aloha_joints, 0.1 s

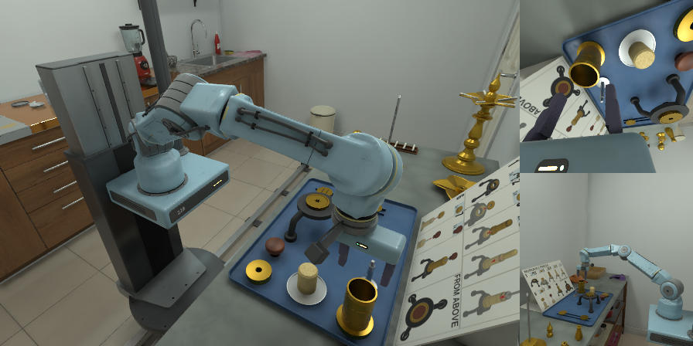R joints 27 59 40 52 -62 93 -109, 720 -136 151, 0 1 -100, -100 8 0, 62. Torso joints 483. Base. Camera 786 -509 552, -46 71 -52, 85 53 -3
[0.467, 1.030, 0.700, 0.910, -1.079, 1.631, -1.906, 0.86, 0.483, 0.000, 0.000, 0.000]

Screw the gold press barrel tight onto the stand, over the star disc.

[0.461, 1.073, 0.696, 0.833, -1.103, 1.662, -2.120, 0.86, 0.483, 0.000, 0.000, 0.000]
